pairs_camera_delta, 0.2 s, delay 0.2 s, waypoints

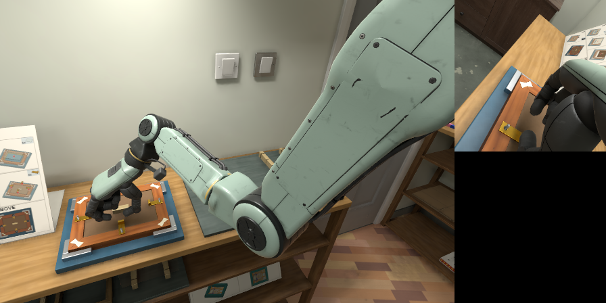R -288 173 665, -6 85 52, -93 14 -33, 13, tips 22 34 129, 23 79 131, 8 52 89, -13 48 79. Base. Camera 588, 5 -85 -52

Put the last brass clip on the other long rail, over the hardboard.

position x=+0 y=-3 z=-2 rotation rx=+0.0 ry=+0.4 rz=-0.3 grip=+1 thumb thumb_x=+0 thumb_y=-1 thumb_z=+1 index index_x=-1 index_y=+1 index_z=+2 middle middle_x=+0 middle_y=+0 middle_z=+0 ring ring_x=+0 ring_y=+0 ring_z=+0 | base forward=+0 left=+0 turn_left=+0.0
